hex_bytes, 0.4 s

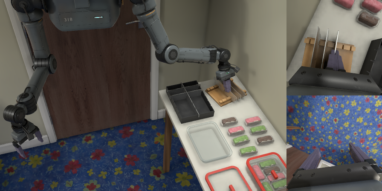R -525 1279 968, 12 99 -6, -59 2 -80, 94. L 463 1373 1430, 22 90 -38, -87 1 -49, 1. Base. Camera 1429, -1 70 71, 100 1 0

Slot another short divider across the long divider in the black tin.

8008008008008008000008EF80B61480E8017E8FFE800800800
